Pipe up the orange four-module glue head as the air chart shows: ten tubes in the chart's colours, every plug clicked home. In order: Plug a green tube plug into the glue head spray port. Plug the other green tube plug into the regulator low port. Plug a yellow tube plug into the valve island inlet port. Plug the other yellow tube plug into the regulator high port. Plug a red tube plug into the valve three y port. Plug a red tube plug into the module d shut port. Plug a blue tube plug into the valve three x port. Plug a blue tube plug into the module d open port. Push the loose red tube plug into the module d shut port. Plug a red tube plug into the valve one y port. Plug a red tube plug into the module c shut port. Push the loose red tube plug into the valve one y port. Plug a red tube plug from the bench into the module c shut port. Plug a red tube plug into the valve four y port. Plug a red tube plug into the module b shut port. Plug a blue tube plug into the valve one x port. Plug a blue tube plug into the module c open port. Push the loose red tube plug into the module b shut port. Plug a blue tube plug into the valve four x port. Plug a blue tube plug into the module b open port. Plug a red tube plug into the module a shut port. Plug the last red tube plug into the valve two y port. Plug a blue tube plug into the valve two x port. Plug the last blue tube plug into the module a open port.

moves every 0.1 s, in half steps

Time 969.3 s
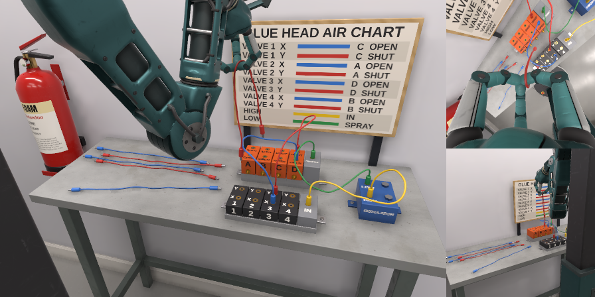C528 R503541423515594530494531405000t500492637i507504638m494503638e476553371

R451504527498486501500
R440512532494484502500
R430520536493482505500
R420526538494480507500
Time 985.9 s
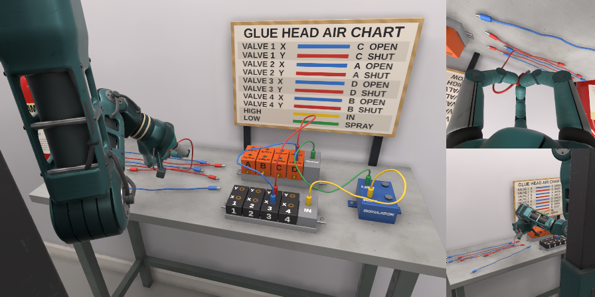C528 R459597427511576564404491526007t500486636i507504633m487507636e451562331

R612508473486486436500
R612512473481488439500
R612518473484500457500
R613524474489516479500
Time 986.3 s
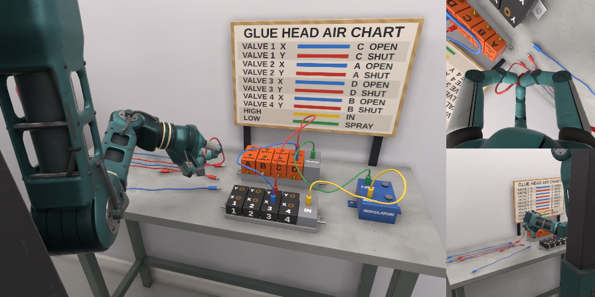C528 R483599421535574558406530518007t500486636i507504633m487507636e448561325

R610536473492524492500
R603544476493526499500
R576548484493520499500
R546544491491512499500
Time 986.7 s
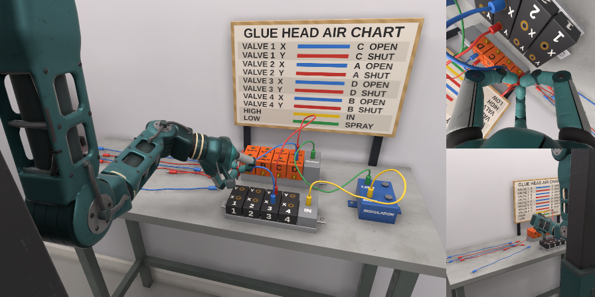C528 R503607416545575548411534531007t500486636i507504633m487507636e445562330

R520530496494506500500
hold
R501502497t500504498i500500501m505497497
hold
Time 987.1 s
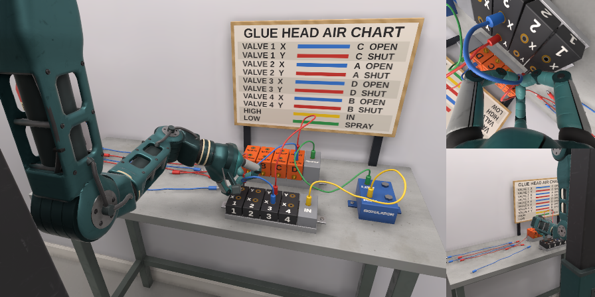C528 R506611415546577544412535532007t500486636i507504633m487507637e445562333

R500502500500502500500
R498510501503506503500
R497518499507510506500
R498518501506508504500
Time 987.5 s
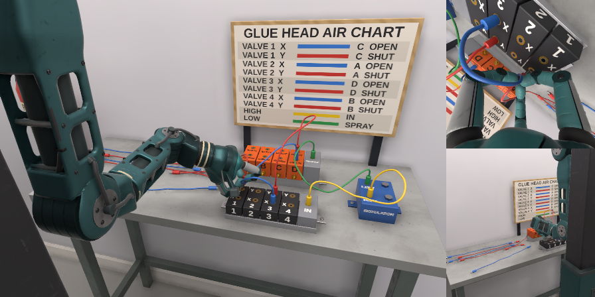C528 R505613415546577544412532536007t500486637i507504633m487507637e445562333

R500510506
R501508508
R501508508t500504497i500500501m506496496
Rt500505497i500500501m507496495
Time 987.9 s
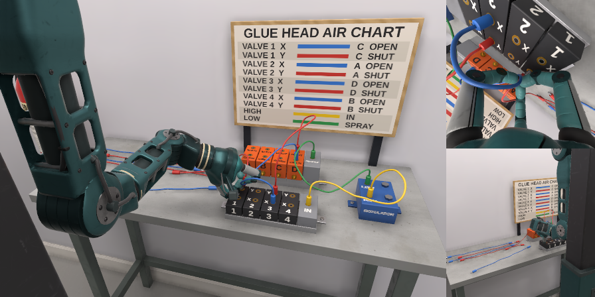C528 R506614417547576545413531538007t500486637i506503632m487507637e446562335

R502504504t500504497i501501502m505497496
R501504502m506496496
Ri502501503m505497496
R497504497m506496495
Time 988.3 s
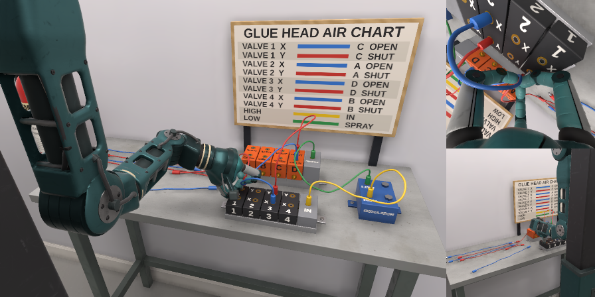C528 R506615417547576545413531538006t500486637i506503631m487507637e446562336

R495504493499500503500t500505497i501501503m507496495
R494504490497500503500t500505496m507495494
R493504488494500507500i499499501m507496495
R491504489492500508500
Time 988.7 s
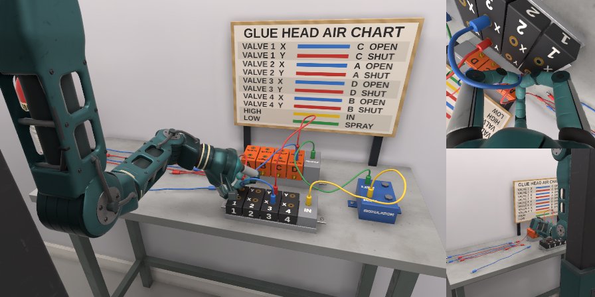C528 R505615416545578544412530537006t500486637i505503632m488507637e446562335

R494504490492500508500
R494506492490500508500
R494506492490500508500
R496504495492500508500
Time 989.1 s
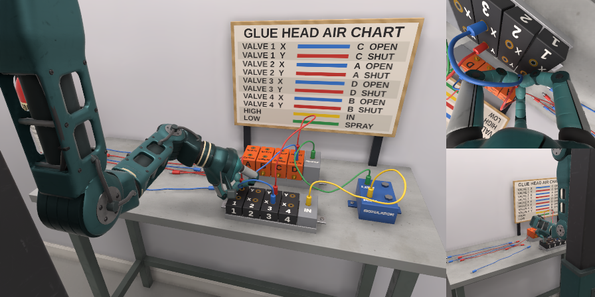C528 R503615414541583539411527536006t500486636i505503632m487507637e446562335

R497504497
hold
hold
R502506499492496506500
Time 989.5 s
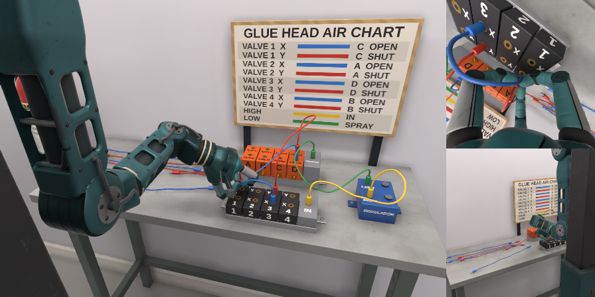C528 R503615414539584538410526535006t500486636i505503633m487507637e446562336

R503508503482492510500t500509495i495497497m512493492
R503508503480492515500t500513491i490494492m517490486
R502508499479496517500
R499506498482500518500t500509493i495497495m513493489
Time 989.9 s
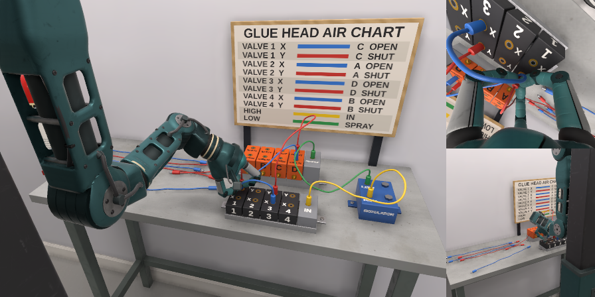C528 R503616414530591529407522528006t500486637i505503633m487507637e447563341

R498504496482500518500t500501498i504502501m504498496
R499502498486500514500t500496500i510506504m497502500
R499500498489502509500t500495500i512507505m496502500
R501496502492502506500t500494501m496503501
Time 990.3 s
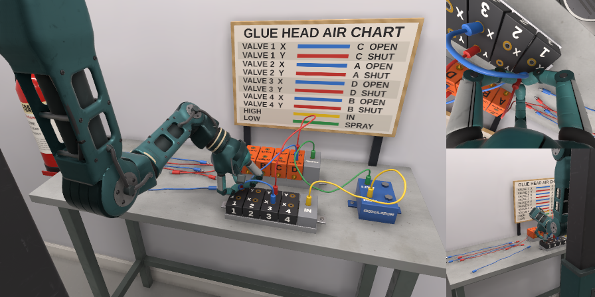C528 R503616414521596520405515527015t500483636i512507635m486508636e449563346

R503494503493502503500t500497500i504502501m497502500
R504492505493502503500t500499500m499501500
R503494503493502505500t500501500
R502494504493502505500
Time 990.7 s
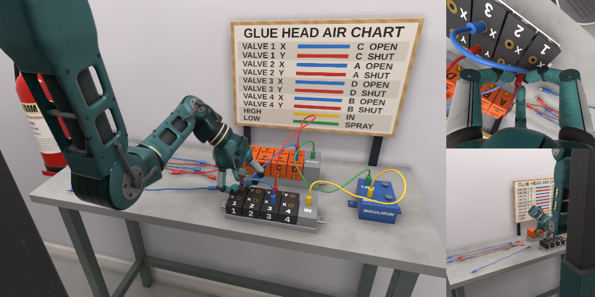C528 R503615414519597514405514528022t500481636i516509636m483510637e451562350

R502494504493502505500m501500500
R502494504493502503500
R503494501493502503500
R503496501494500502500
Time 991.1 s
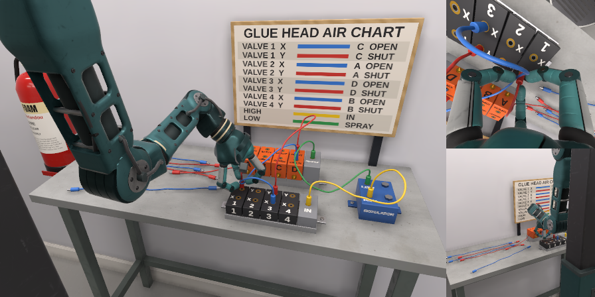C528 R504614415516598509405513528021t500481637i516509636m484509637e452562353

hold
hold
Rt500503500i498499500m502499500
Rt500505500i496498500m504497500
hold
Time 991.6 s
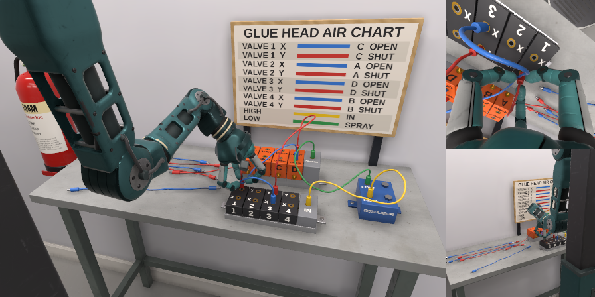C528 R504614415516598508405513528017t500484637i515509636m485509637e453562354

Rt500504500i496498500m504497500
Rt500504500i496497500m502499500
Rt500505500i496498500m500500499
Rt500505499i498499500m500500499
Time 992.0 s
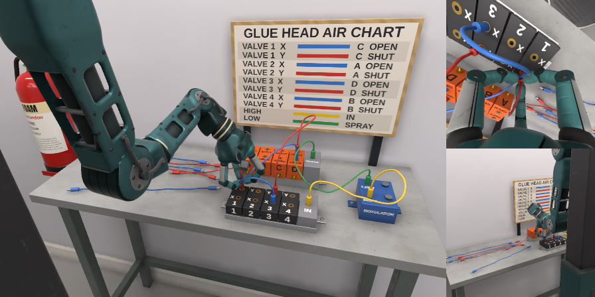C528 R504614415516598508405513528010t500487637i511506637m487507637e453562354

Rt500506499i500500499
Rt500504497i495497497m505497497
Rt500508493i489493491m512493492
Rt500512490i483490486m518490487
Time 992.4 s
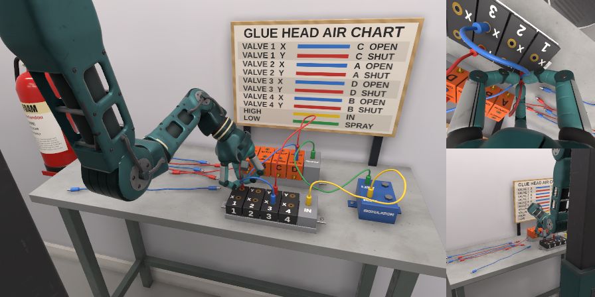C528 R504614415516598508405513528008t500489637i511506637m488507636e453562354

Rt500510492i486492489m514492490
Rt500509493i486492490m513493491
R499506503t500510492i485491488m514492489
R499510503t500509493i485492489m514492490
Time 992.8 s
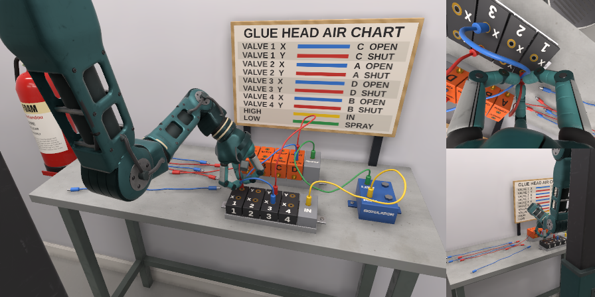C528 R504614415516598508405513528008t500490636i511506637m488507636e453562354

R499514503t500510492i484491487m515491488
R501518502t500512491i482490486m517490487
R501520502i482489485m517490486
R501524502
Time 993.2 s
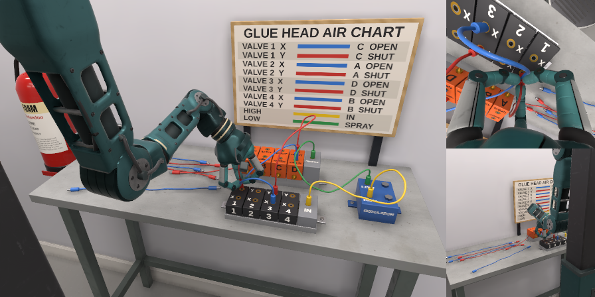C528 R504614415516598509405513528008t500490635i511506636m488507636e453562354

R501528502
R501530502i482490487
R501532502
R501532502
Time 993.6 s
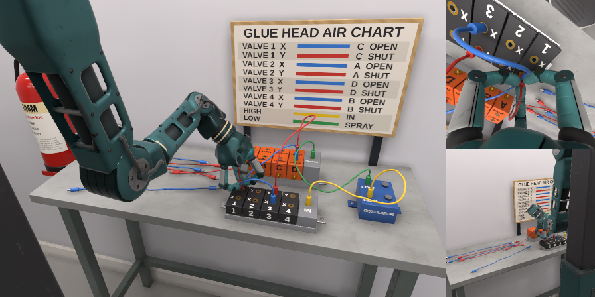C528 R504616415516598509405513528008t500490634i511506636m488507636e453562354

hold
Ri482489486
hold
hold
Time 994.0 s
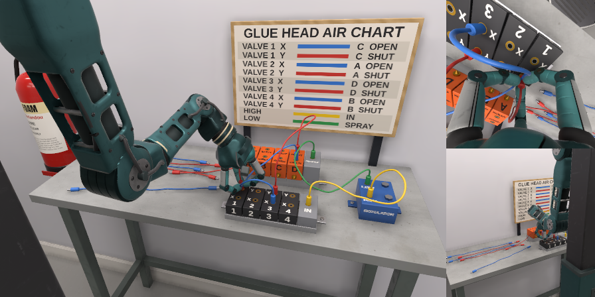C528 R504617415516598509405513528008t500490634i511507636m488507636e453562354

R498510501
R502502499t500511494m517490487
R502502499t500506496i487493489m512493490
Rt500497500i498499496m502499497
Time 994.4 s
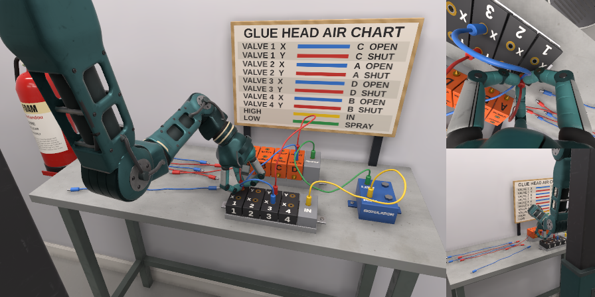C528 R504616414515598508405512528008t500490635i511507637m488507637e453562354

Rt500490502i505503499m495503500
Rt500490502i507504499m494504500
Rt500491502i507504501m493504501
R500500500t500497501i504502501m496502501
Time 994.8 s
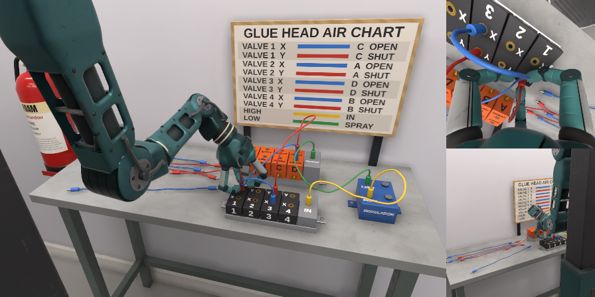C528 R504617414515598508405513528024t500479637i518510636m482510636e453562354

Rm499500500
Rt500501500
R498494501
R498488501
R497486503
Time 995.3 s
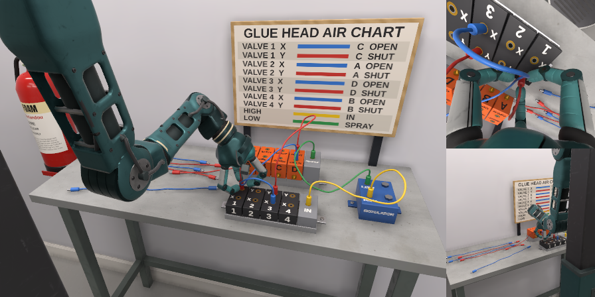C528 R504616415516598508405513528025t500480637i518510636m482510636e453562354

R497488503
R499492503
hold
hold
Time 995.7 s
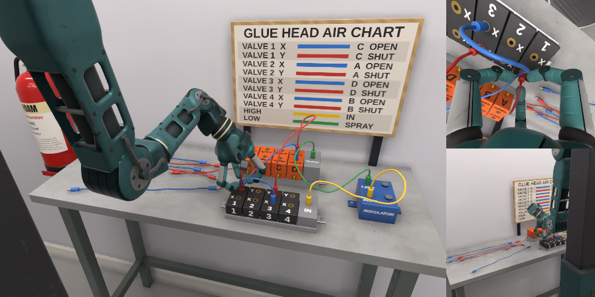C528 R504614415516598508405513528025t500480637i518510636m482510636e453562354

Rt500503500i498499500m502499500
Rt500505500i496497500m504498500
Rm504498500
Rt500504500i496497500m504498500
Rt500504500i496497500m504498500
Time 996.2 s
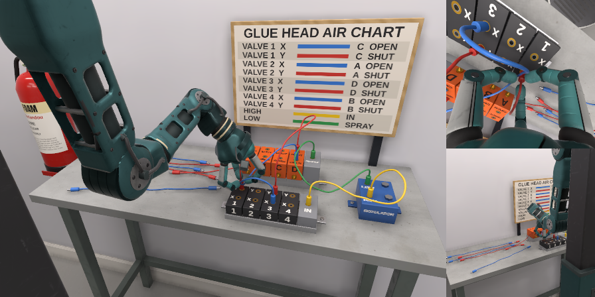C528 R504614415516598508405513528015t500485637i514508637m486508636e453562354

Rt500504500i496497500m504498500
Rt500504500i495497500m504497500
Rt500505500i500500499m504497500
Rt500500499i499499499m501500499
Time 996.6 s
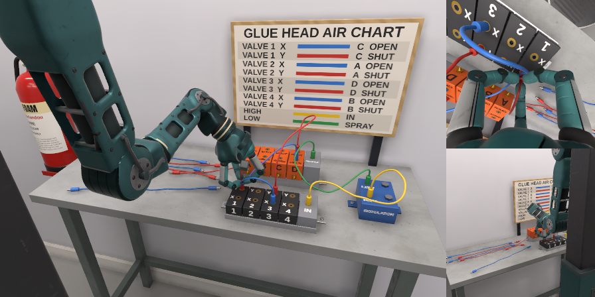C528 R504614415516598508405513528008t500488637i511506637m489506637e453562354

Rt500504496i493496494m506496495
Rt500508492i486492489m512493489
hold
Rt500507495i487492490m511494491
R500504500
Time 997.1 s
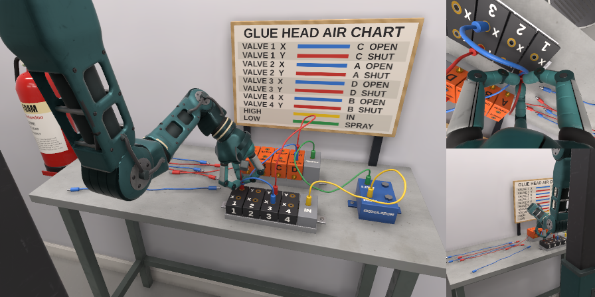C528 R504614415516598508405513528007t500489635i511507637m490506636e453562354

R500510500
R500514500t500508495i486492489m512493490
R500518500t500509494i485491488m514493489
R500520500t500510493i483490486m515492487
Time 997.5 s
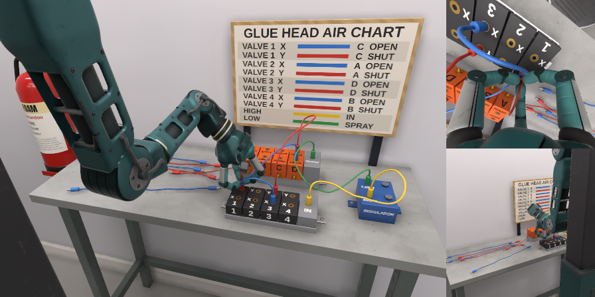C528 R504615415516598509405513528007t500489635i511507636m490506636e453562354

R500522500m516491487
R500526500
R499530498t500511493
R499534498
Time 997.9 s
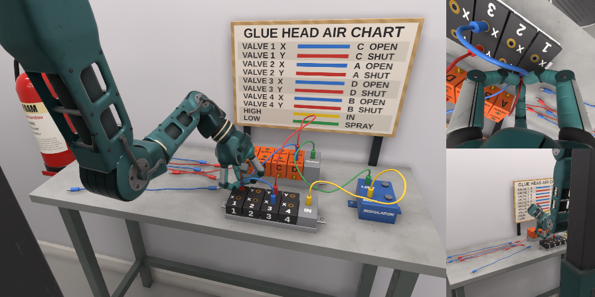C528 R504615415517598509405513528008t500489634i512507635m490506635e453562354

R497538499
R497538499
hold
hold
R500518500t500515491i478487483m520488482
